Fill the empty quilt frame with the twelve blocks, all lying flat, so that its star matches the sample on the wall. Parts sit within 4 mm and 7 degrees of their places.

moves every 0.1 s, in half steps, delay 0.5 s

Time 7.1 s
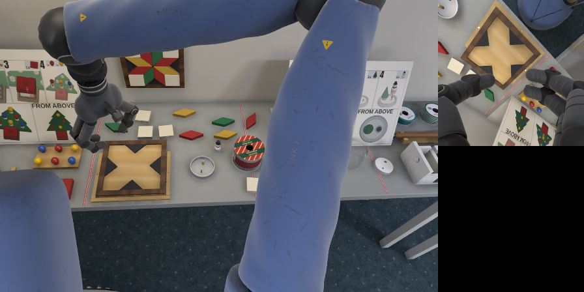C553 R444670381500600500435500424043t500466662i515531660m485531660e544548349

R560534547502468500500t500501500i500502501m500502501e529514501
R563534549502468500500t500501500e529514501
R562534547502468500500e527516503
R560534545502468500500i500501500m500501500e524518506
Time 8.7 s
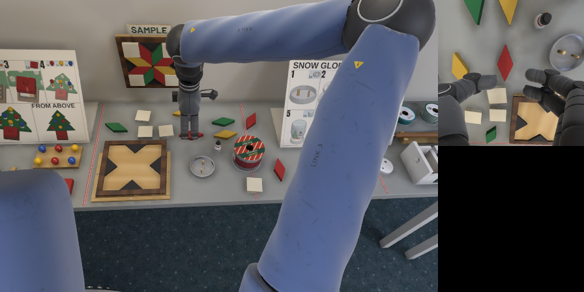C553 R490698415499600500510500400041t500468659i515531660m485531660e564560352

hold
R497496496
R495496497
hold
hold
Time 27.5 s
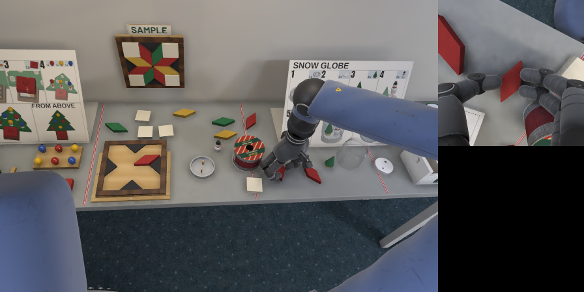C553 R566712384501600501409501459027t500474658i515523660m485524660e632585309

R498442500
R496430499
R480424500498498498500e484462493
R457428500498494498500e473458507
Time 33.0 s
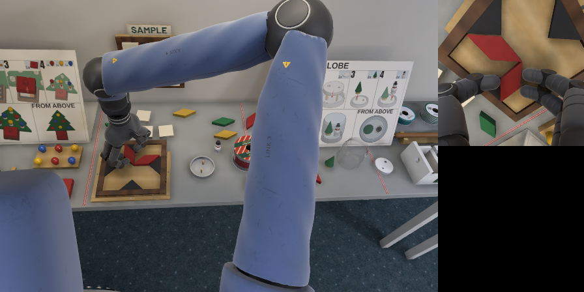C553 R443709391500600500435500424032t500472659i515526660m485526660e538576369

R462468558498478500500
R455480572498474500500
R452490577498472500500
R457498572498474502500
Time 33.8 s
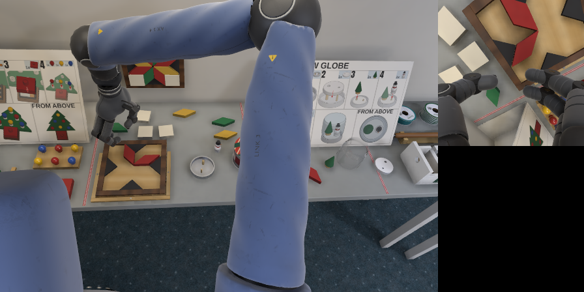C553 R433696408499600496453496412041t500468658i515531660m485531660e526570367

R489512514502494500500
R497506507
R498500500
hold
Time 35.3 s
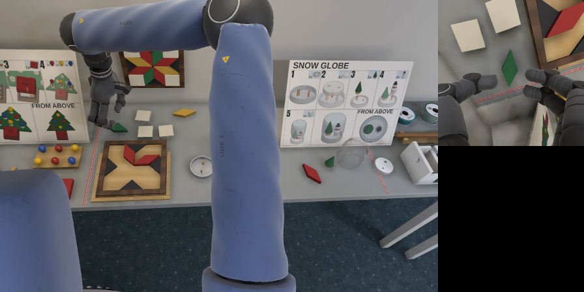C553 R425699423499600496470495405041t500468658i515531660m485531660e512573369

R498540498t500503500i500497500m500496500
R498538498t500504499i500498499m500498499
R498530498500500502500t500503500i500497500m500497500
R498520498t500502500i500499500m500499500
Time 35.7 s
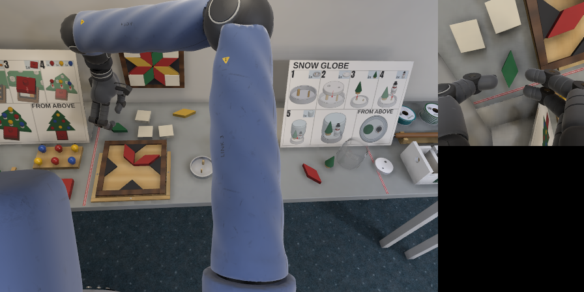C553 R425702423499600495470495405041t500468658i515531660m485531660e512575370

R500510498t500503499i500498499m500498499
R500502498t500498500i500499500m500499500
Rt500499500
Rt500502501i500497501m500497501
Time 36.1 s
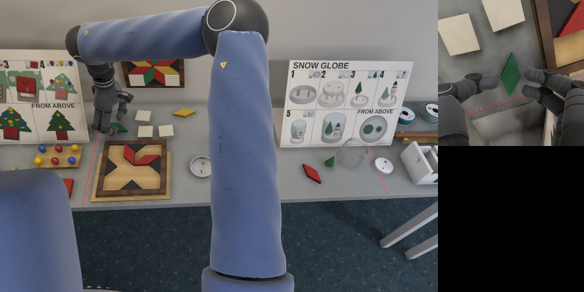C553 R424710423499600495470495405035t500471658i515529660m485529660e512580372

R500498498t500510500i500495500m500495500
Rt500504500i500495500m500495500
Rt500503500i500495500m500495500
Rt500498499i500499499m500499499
Rt500501498i500498498m500498498
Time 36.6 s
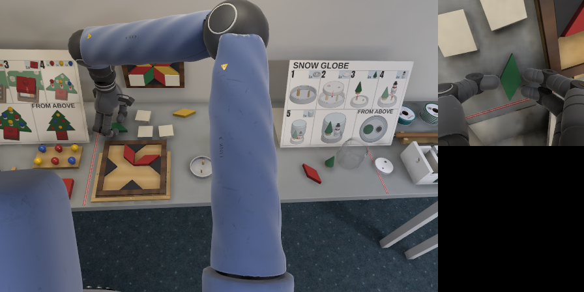C553 R424712423498600495470495405034t500471658i515527660m485527660e512582373

Rt500504497i500497498m500497498
hold
Rt500506498i500496499m500496499
hold
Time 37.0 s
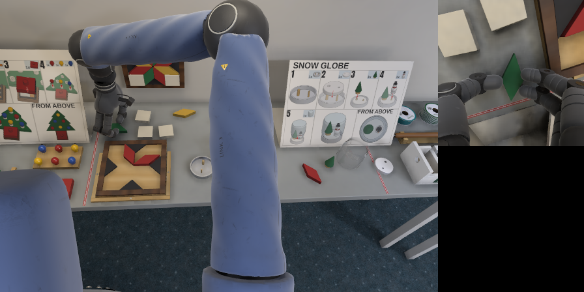C553 R424712423498600495470495405026t500475659i515523661m485523661e512581373

hold
R499482496i500495498m500495498e495488495
R501464494500496500500
R505448483500484500500
R512446467500472500500
R518448448500456500500
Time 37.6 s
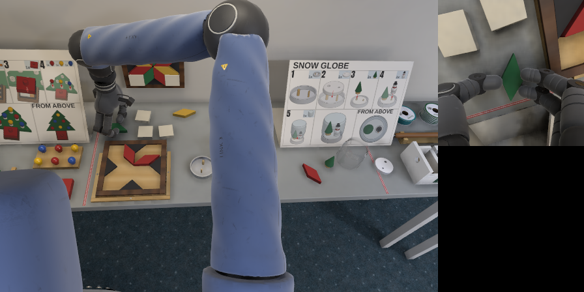C553 R424712423498600495470495405026t500475658i515524660m485524660e512582373

R523460432500442498500
R526472424500434498500
R527484421498430500500e516446466
R527490421498430500500
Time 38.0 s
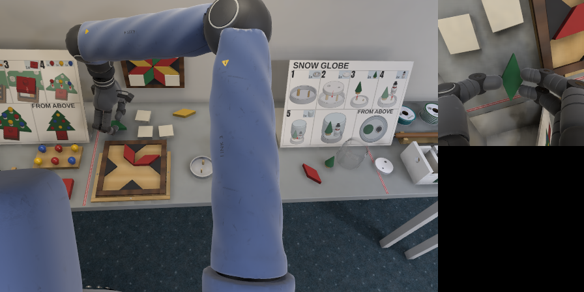C553 R426703419499600496481495402026t500475658i515523660m485524660e514573369

R527496419498430498500
R527500419498430498500
R527502421498432500500
R526506426498436500500e509466474
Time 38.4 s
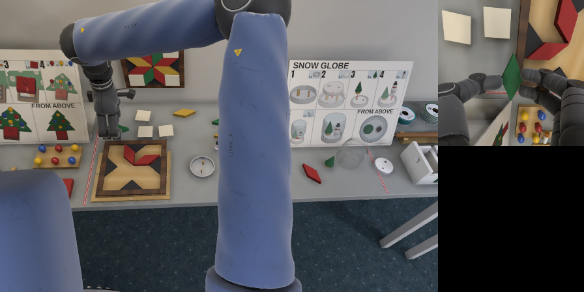C553 R430697406501600496521496402026t500475658i515523660m485524660e518560361

R525512430498440498500e502472477
R519518441498450498500e499484486
R514520455498460500500
R508522470498474500500
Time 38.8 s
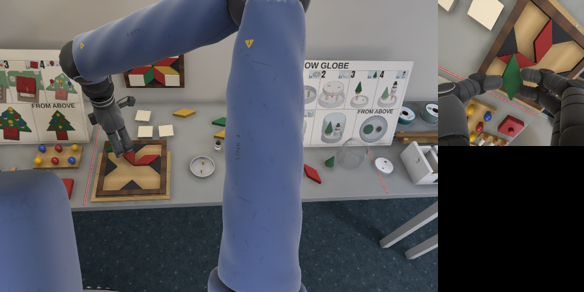C553 R437697387503600498572496431026t500475658i515523660m485524660e521550354

R503522483500486500500
R500514492
hold
hold
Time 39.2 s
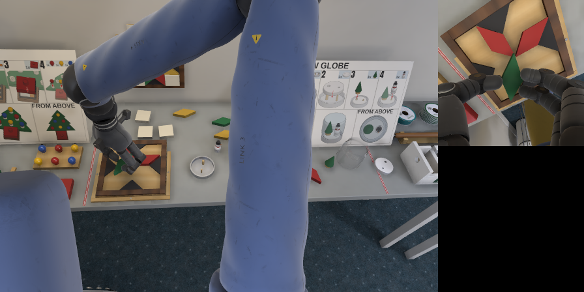C553 R441700375505600499592495460026t500475658i515523660m485524660e521545350

hold
hold
hold
hold
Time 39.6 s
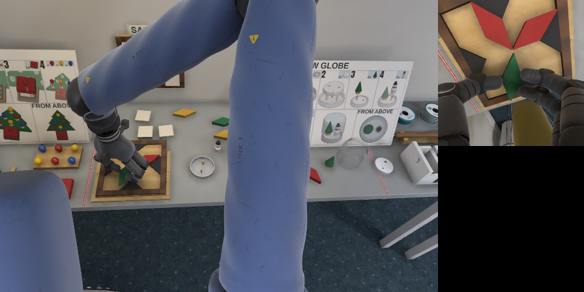C553 R442704372505600499595495470026t500475658i515523660m485524660e520547351

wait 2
R496500501
R496504501
R496508501
R498510498
R498510498
R498508498
R498508498
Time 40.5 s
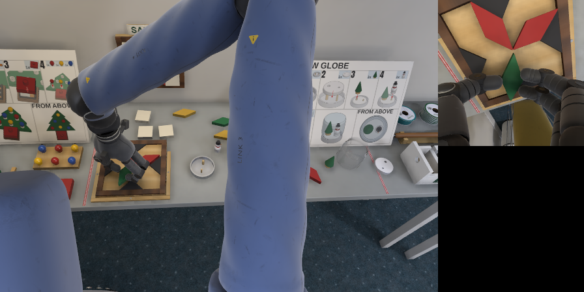C553 R442704372505600499595495469026t500475658i515523660m485524660e520547351

R500510498
R500510498t500504498i500496498m500496498
R498506498t500502499i500498499m500498499
Rt500499500i500501500m500501500
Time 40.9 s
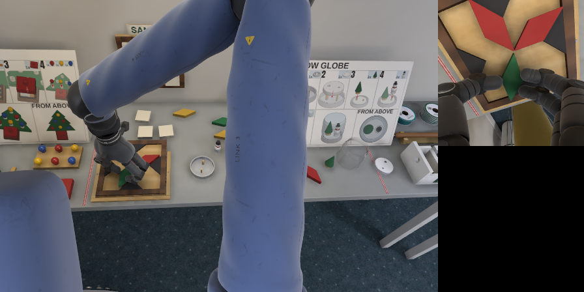C553 R442707372505600499595495469026t500475658i515523660m485524660e519549353

Rt500498500i500502500m500502500
Rt500497500i500503500m500503500
hold
hold
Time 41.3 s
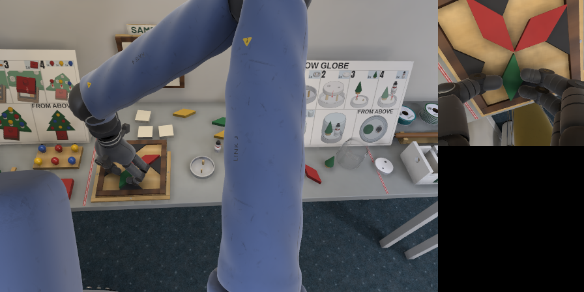C553 R442709372505600499595495469026t500475658i515523660m485524660e519550354

hold
hold
hold
R502482500
R507466503500498500500t500504500i500496500m500496500e513480483
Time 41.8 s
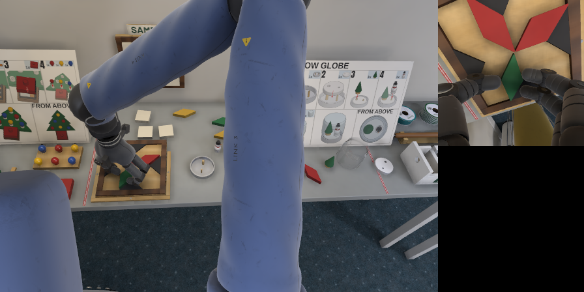C553 R442709372505600499595495469032t500472658i515526660m485527660e519550354

R518454511t500503499i500498499m500498499e522472477
R535454522500498498500t500503500i500497500m500497500e532472475
R558460536498496498500t500501500i500499500m500499500e546478477
R577468548498494498500t500503499i500498499m500498499
R586478554499494496500t500499500i500499500m500499500
R590488556499494496500t500501499i500498499m500498499
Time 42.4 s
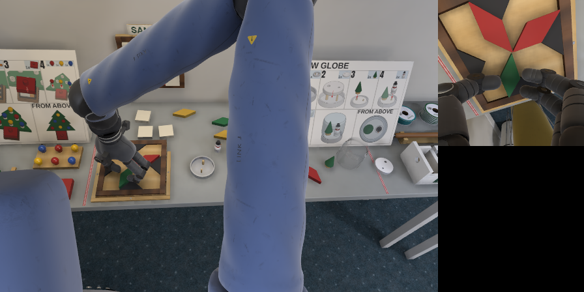C553 R444703373505600499595495470027t500475658i515524660m485524660e521546350

R590492556500494498500t500499500i500499500m500500501
R590494556502494498500t500500501i500500501e543498490
R590498556501494496500e551514500
R591496558501494496500e583544518
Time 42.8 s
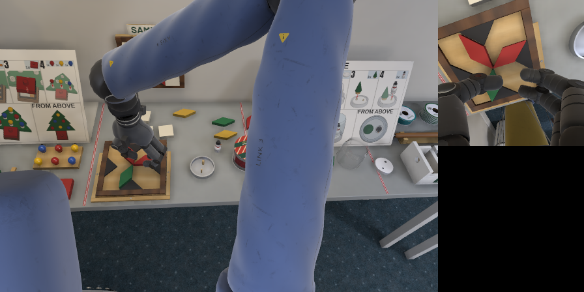C553 R460696383506600498596494474024t500477658i515523660m485523659e533542345

R593498557501494496500e596558522
R593498557501494496500e589558517
R590498556499494496500e569546511
R588498556502494498500e567546509
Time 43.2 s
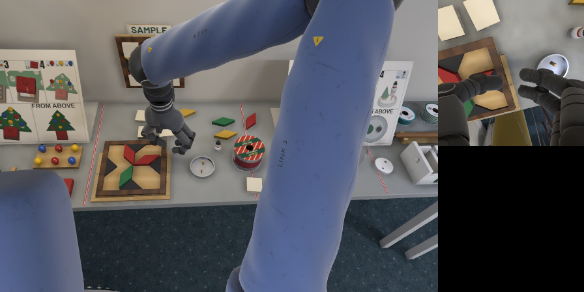C553 R480696395507600498597493479024t500476658i515522660m485523660e545542344

R584496553502494498500e560544507
R577498548502496498500e558550507
R565498540502496498500e544540506
R553498532e525524503
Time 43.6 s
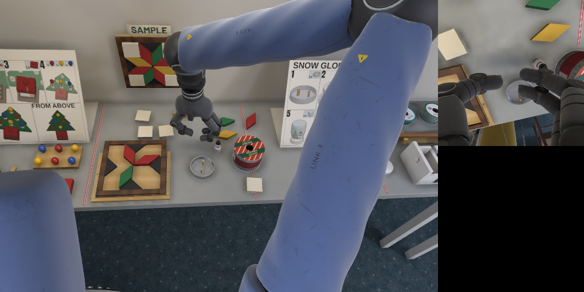C553 R503696409509600498598491484024t500476659i515522660m485523660e565553346

R535496524502498498500e517516503
R523498516502498498500e515520505
R512498508e509516504
hold
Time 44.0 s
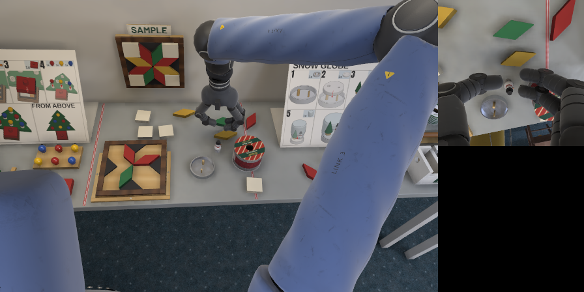C553 R518696418509600498599491487024t500476659i515522660m485523660e577562347

hold
hold
hold
hold
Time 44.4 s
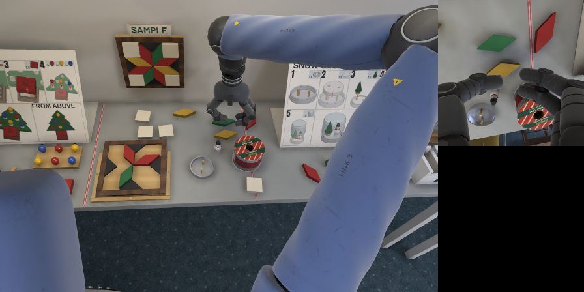C553 R525696422509600499599490488024t500476659i515522660m485523660e581565347

R498512498t500505500i500494500m500495500
R497528496
R497542496i500494500m500495500
R495546497t500503500i500495500m500495500
R495542497t500503500m500495500
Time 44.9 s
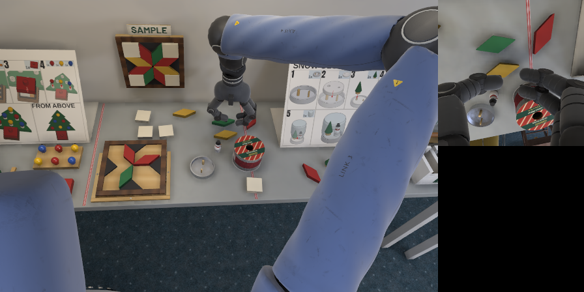C553 R525696422510600499599490488024t500476659i515522660m485523660e581565347

R497534496t500503500
R500524498t500499500m500499500
R500514498t500501499i500497499m500498499e512528510
R498506498t500503500i500499500m500499500e518532509
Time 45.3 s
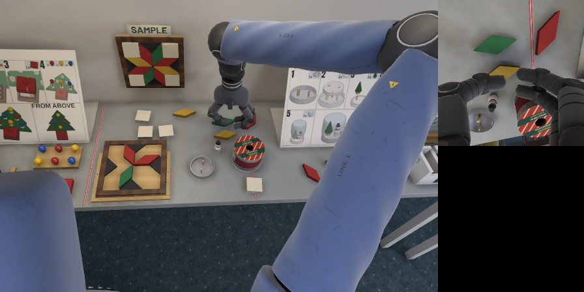C553 R525703422510600499599490488014t500481659i515516661m485518660e581570350

R498504498t500502499i500498499m500498499e516530509
Rt500503498i500498498m500497498e509520506
Rt500501500i500501500m500501500
Rm500501501
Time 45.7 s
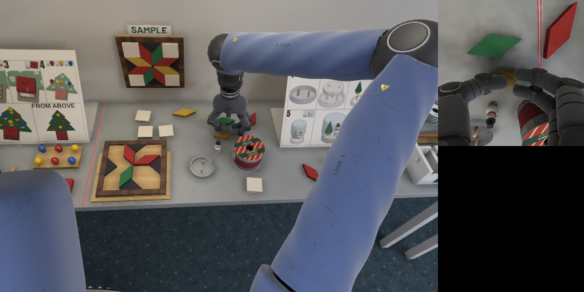C553 R524710422510599499599490488009t500482659i515514661m485514660e582574352

R498498498
hold
R498504498
R498508498
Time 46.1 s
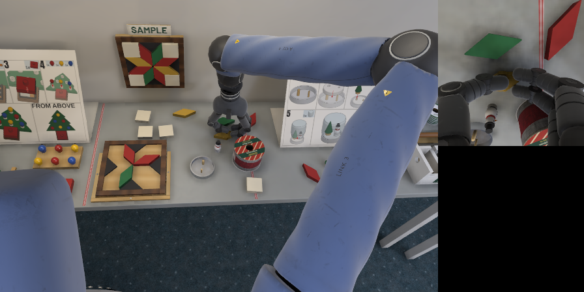C553 R524711422510600499599490488003t500486657i515511659m485511659e585578353

R498496498t500499501
Rt500498502
hold
Rt500500501
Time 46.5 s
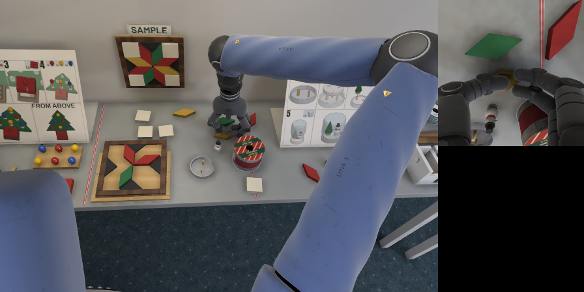C553 R524711422510600499599490488004t500486658i515513660m485513660e584578353

hold
hold
R494500499
R489500498
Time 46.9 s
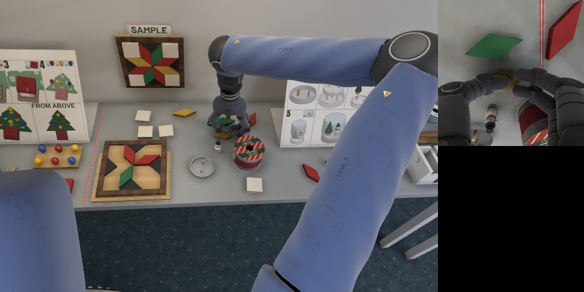C553 R524711422510600499599490488005t500486659i515513660m485513660e585578353

R483500497t500499501
R477500496t500498501
R471500496
R465498497t500497501
R458498496t500497502
R454500495t500497502
R454500493
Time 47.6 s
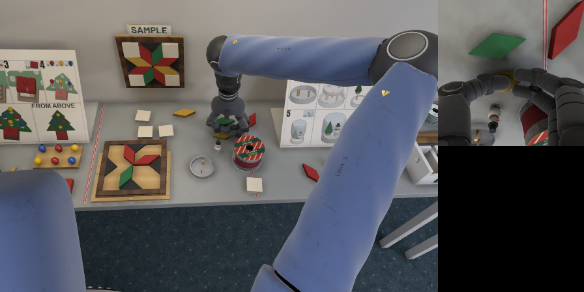C553 R522711422510600499599490488004t500487658i515513660m485513660e583578354

R454500493
R452500495t500497502
R454500495
R458500494
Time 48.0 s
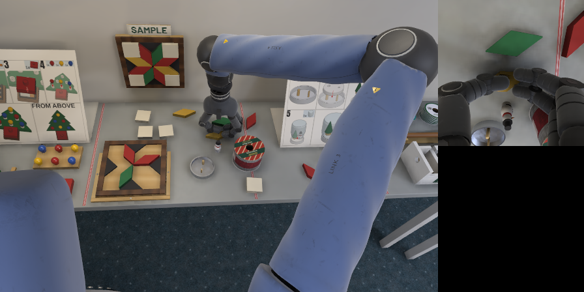C553 R513711421510600499599490488004t500486658i515513660m485513660e578579357

R462500493e474502513
R469500496t500497503e476502511
R473500497e482504510
R481500496
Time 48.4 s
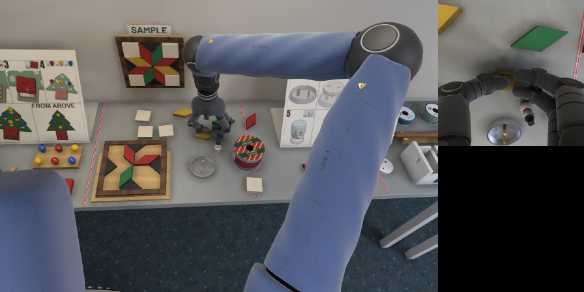C553 R505711421510600499599490488005t500486658i515513660m485513660e572579360

R487500496
hold
hold
hold
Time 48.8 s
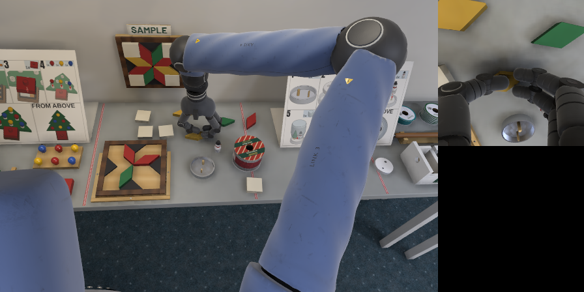C553 R498711420510600499599490488005t500486658i515513660m485513660e567579362

R498484500
R498464500498500502500t500493502i500504500m500504500
R498444498501506504500t500487501i500513500m500513500
R499436496501516504500t500485499i500517500m500517500
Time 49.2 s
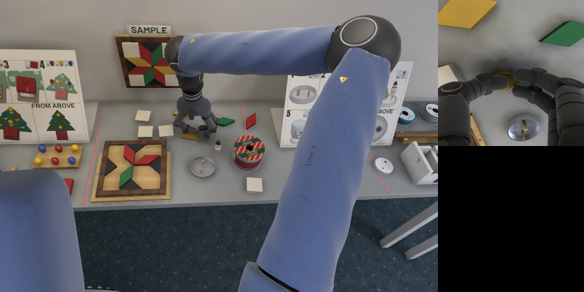C553 R496711420510600499599490488005t500485659i515513660m485513660e566579362

R495448497501534504500
R493466497501554504500
R493482497501566504500m500503500e520518500
R491490498501568506500t500500499e523522502
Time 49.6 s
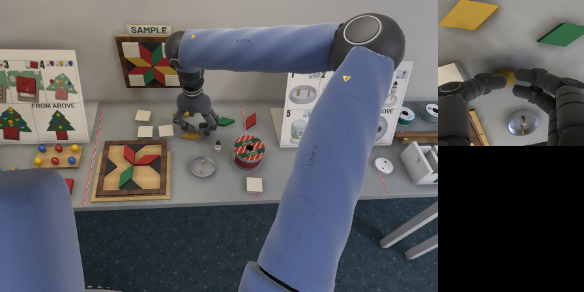C553 R495705420508600499599492486017t500478661i515517660m485517660e568576360

R491496496503570504500
R493496495505568503500e514510497
R493500495505564503500e505494493
R491500496502560502500
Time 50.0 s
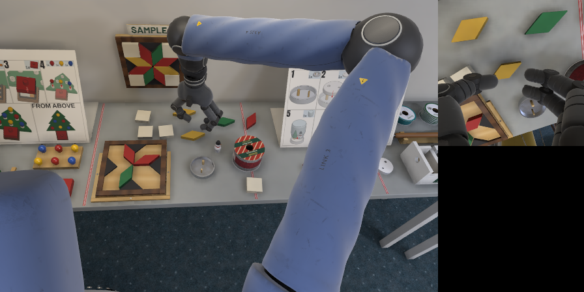C553 R494697419503600498584496447041t500467659i515530660m485531660e572575358

R493504495500550500500
R495508497500540500500
R496508499500528500500
R495510497500518500500e501510506
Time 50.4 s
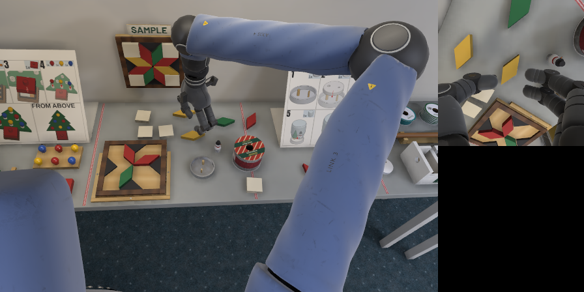C553 R493697419500600500548500413041t500468659i515531660m485531660e576577357

hold
R498500498500502500500
hold
hold
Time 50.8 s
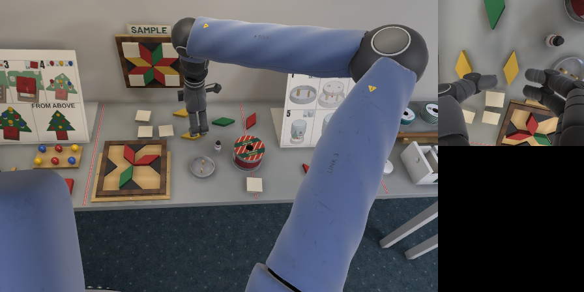C553 R492699418500600500523500403041t500468659i515531660m485531660e577580358

R498510498502500500500
R495524497
R495534497
R498538498t500503500i500497500m500497500
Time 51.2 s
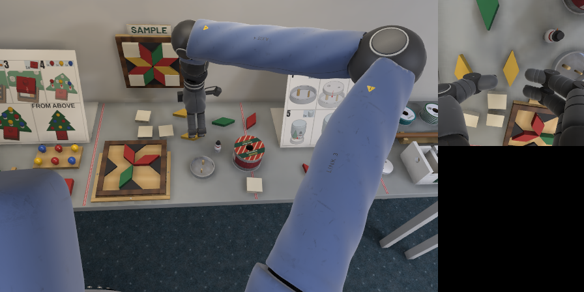C553 R492699418500600499521500402041t500468659i515531660m485531660e577580358

R498538498t500503499i500498499m500498499
R498532498t500503500i500497500m500497500
R498520498t500501500i500499500m500499500
R497512496m500499500
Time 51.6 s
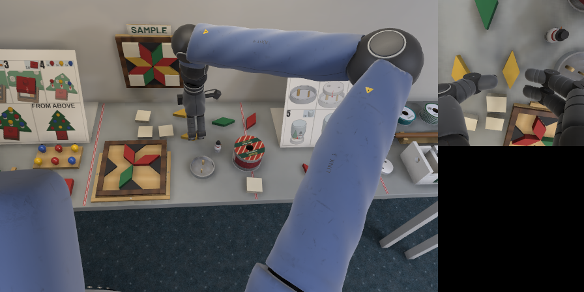C553 R492704418500600500521500402041t500468659i515531660m485531660e577583360

Rt500501500i500499500m500498500
Rt500500501m500499500
Rt500503500i500496500m500496500
Rt500504500i500495500m500495500
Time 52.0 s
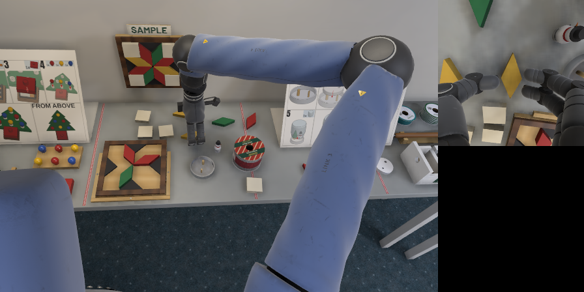C553 R492711418500600500521500402035t500471658i515528660m485528660e577588362

Rt500504500i500495500m500495500
Rt500503500i500495500m500495500
Rt500498500i500500501m500499500
Rt500501498i500499499m500499499
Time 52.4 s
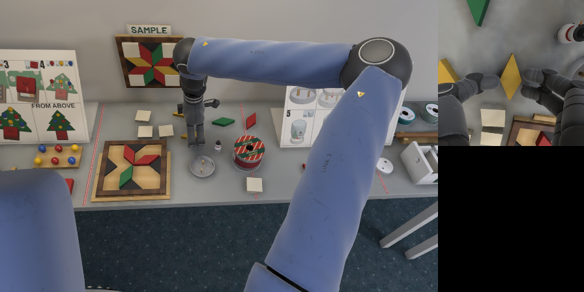C553 R492712418500600500521500402033t500472659i515527660m485526660e577588362

Rt500503497i500498498m500498498
Rt500506497i500495498m500495498
Rt500506498
hold
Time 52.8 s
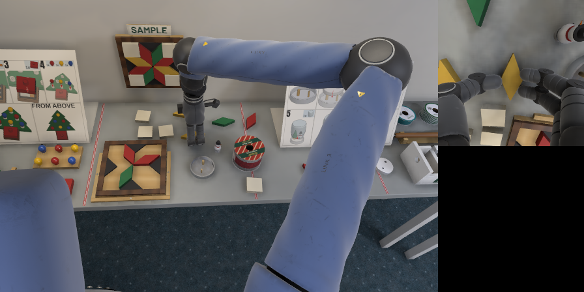C553 R492712418500600500521500402026t500474659i515522660m485522661e577588362

hold
R498482498
R497464496500502500500
R489450486500506500500e498474488
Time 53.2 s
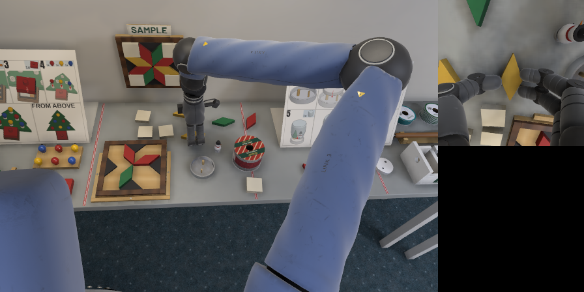C553 R492712418500600500521500402026t500474659i515522660m485522660e577588362

R477446474500508500500e494470489
R459446457500514500500e487476494
R446456441498522500500e484482499
R435472429498526500500e476484503
